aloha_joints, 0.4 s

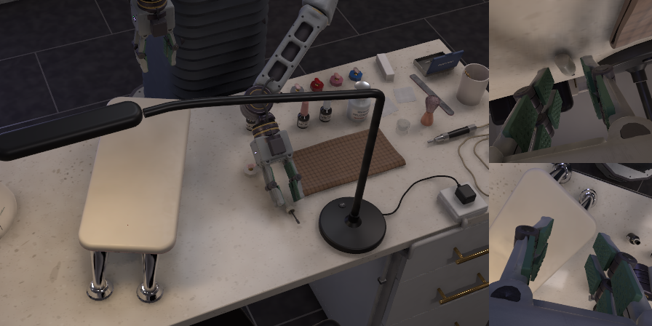R joints 109 65 -95 112 -78 98 -133, 504 -296 1047, 0 0 -100, 0 100 0, 52. L joints 78 -3 -111 53 25 -51 96, 802 -90 798, 85 -1 -53, 1 100 -1, 36. Torso joints 292. Camera 1794 -678 2183, -60 29 -74, 40 92 3
[1.357, -0.051, -1.932, 0.928, 0.429, -0.889, 1.680, 0.33, 1.898, 1.143, -1.664, 1.960, -1.368, 1.707, -2.317, 0.46, 0.292]

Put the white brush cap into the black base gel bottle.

[1.344, -0.058, -1.934, 0.905, 0.416, -0.869, 1.685, 0.00, 1.898, 1.142, -1.664, 1.960, -1.367, 1.707, -2.316, 0.46, 0.292]
